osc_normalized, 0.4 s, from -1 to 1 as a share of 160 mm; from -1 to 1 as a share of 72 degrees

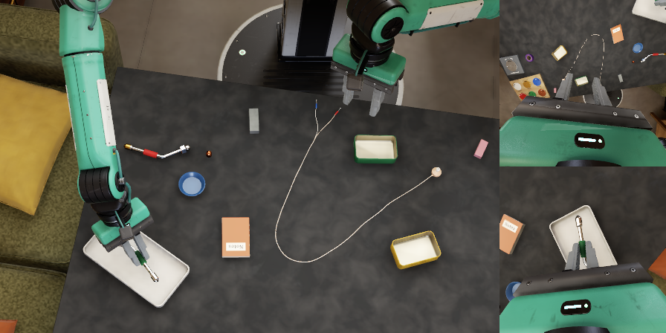R 757 -442 60, 41 30 -86, 60 -80 1, 12. L 620 -31 474, 20 3 -98, -52 -84 -13, 40. Camera 1323 -272 1718, -42 3 -91, 1 100 3

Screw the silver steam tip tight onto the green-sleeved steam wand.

[-0.010, -0.015, 0.000, -0.004, 0.007, -0.002, 1.00, 0.000, -0.001, 0.000, 0.000, 0.000, 0.000, 0.27]
